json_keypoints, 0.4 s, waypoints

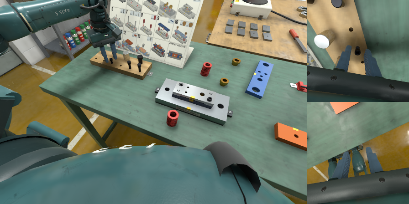R 309 -266 146, 0 0 -100, -23 -97 0, 36. L 495 409 53, 0 1 -100, -86 51 0, 29. Base. Head 24 52. Camera 98 31 406, 56 25 -79, 41 -91 0
{"right": {"points": [308.7, -266.1, 266.2, 315.7, -239.3, 146.2, 302.7, -293.4, 146.2]}, "left": {"points": [495.2, 408.6, 172.8, 474.1, 421.7, 52.9, 516.5, 396.7, 52.8]}, "base": [0.0, 0.0, 0.000], "head": [0.420, 0.909]}

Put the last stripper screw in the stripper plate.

{"right": {"points": [308.9, -266.3, 266.1, 315.8, -239.3, 146.2, 302.7, -293.4, 146.1]}, "left": {"points": [495.1, 408.7, 172.8, 486.6, 414.5, 52.8, 504.1, 404.2, 52.8]}}
